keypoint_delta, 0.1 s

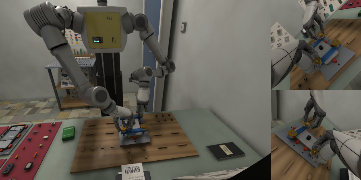R -53 467 510, 0 100 -1, 96 0 29, 24, tips 15 27 135, 26 66 136, 7 68 136, -11 44 71. L 31 465 635, -1 100 1, 8 -1 100, 22, tips 16 -32 134, 26 -71 135, 7 -69 134, -11 -44 69. Base. Camera 544, 0 45 89, 100 -1 0

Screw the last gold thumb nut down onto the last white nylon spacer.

R499501501516500516486500490t502516496i498493497m499497498r500500498 L498500499508500482495499518t502480494i499509497m500508497r500500497 B500500500
